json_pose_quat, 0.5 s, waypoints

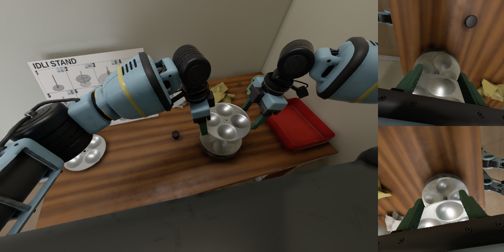R 437 -283 173, 2 19 -98, -100 6 -1, 71. L 447 -115 174, -1 -18 -98, 100 -6 0, 72. Base. Camera 156 -14 562, 58 -12 -80, -20 -98 0
{"right": {"position": [0.437, -0.283, 0.173], "rotation": [0.074, -0.681, 0.725, 0.063], "gripper": 0.071}, "left": {"position": [0.447, -0.115, 0.174], "rotation": [0.064, 0.723, 0.684, -0.067], "gripper": 0.072}, "base": [0.000, 0.000, 0.000]}

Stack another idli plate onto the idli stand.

{"right": {"position": [0.435, -0.275, 0.145], "rotation": [0.081, -0.683, 0.722, 0.074], "gripper": 0.069}, "left": {"position": [0.446, -0.122, 0.147], "rotation": [0.076, 0.718, 0.687, -0.074], "gripper": 0.070}}
